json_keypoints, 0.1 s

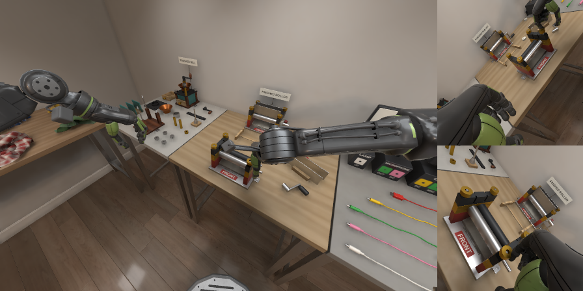R 445 -98 145, 1 -2 -100, 100 -6 1, 29, tips 15 14 124, 14 74 125, 7 43 74, -10 40 66, -22 39 60. L 448 301 234, 0 0 -100, -64 77 0, 30, tips 15 -24 125, 21 -69 126, 4 -69 126, -13 -69 122, -27 -71 109. Base. Camera 101 -4 550, 74 6 -67, 8 -100 -1
{"right": {"points": [444.5, -96.0, 264.9, 420.7, -96.6, 144.7, 469.9, -99.4, 145.1], "thumb": [14.9, 14.3, 124.2], "index": [13.7, 73.8, 124.9], "middle": [6.5, 43.2, 73.6], "ring": [-9.8, 40.2, 66.0], "little": [-21.5, 39.0, 59.5]}, "left": {"points": [448.7, 300.9, 354.3, 432.4, 320.3, 234.5, 464.2, 282.2, 234.2], "thumb": [15.2, -24.2, 124.7], "index": [21.1, -68.8, 125.6], "middle": [4.1, -69.0, 125.7], "ring": [-13.1, -69.3, 121.9], "little": [-27.5, -71.1, 109.3]}, "base": [0.0, 0.0, 0.000]}

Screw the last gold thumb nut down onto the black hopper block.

{"right": {"points": [453.8, -88.0, 264.4, 429.6, -87.9, 144.4, 478.4, -87.8, 144.5], "thumb": [14.8, 13.6, 124.8], "index": [18.7, 73.8, 124.9], "middle": [6.5, 43.3, 73.8], "ring": [-9.8, 40.1, 66.1], "little": [-20.6, 38.8, 59.6]}, "left": {"points": [450.0, 305.0, 352.7, 433.3, 324.1, 232.7, 465.2, 285.9, 232.6], "thumb": [15.4, -23.8, 124.8], "index": [21.1, -69.6, 125.6], "ring": [-13.1, -68.5, 121.9], "little": [-27.4, -71.3, 109.3]}, "base": [-0.1, 0.4, 0.002]}
